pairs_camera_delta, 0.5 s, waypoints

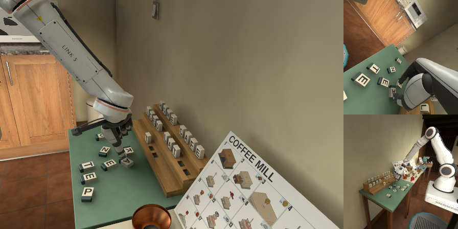R -186 117 895, 14 80 58, -43 -48 77, 20, tips 21 38 176, 22 96 179, 9 61 104, -14 57 91, -31 57 83. Base. Camera 620, 8 -89 -46

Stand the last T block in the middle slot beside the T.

position x=-84 y=+15 z=+15 rotation rx=-17.0 ry=-20.1 rz=+26.4 grip=-1 thumb thumb_x=+0 thumb_y=+0 thumb_z=+0 index index_x=+0 index_y=-1 index_z=+0 middle middle_x=+0 middle_y=+0 middle_z=+1 ring ring_x=+0 ring_y=+0 ring_z=+2 little little_x=+0 little_y=-1 little_z=+1 | base forward=+0 left=+0 turn_left=+0.0
